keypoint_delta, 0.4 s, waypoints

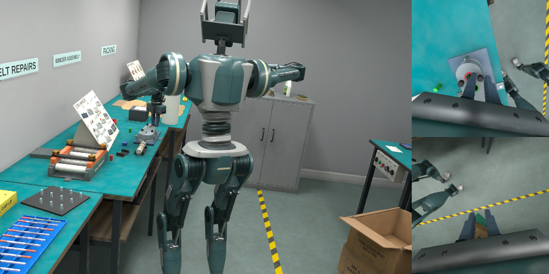R 220 400 1981, 0 100 0, 9 0 100, 22. L -231 579 1986, 0 100 1, 85 0 -53, 19. Base. Camera 644, 4 30 95, 99 -12 0

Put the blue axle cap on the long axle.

R500500500 L500495499503499498495499503 B500500500
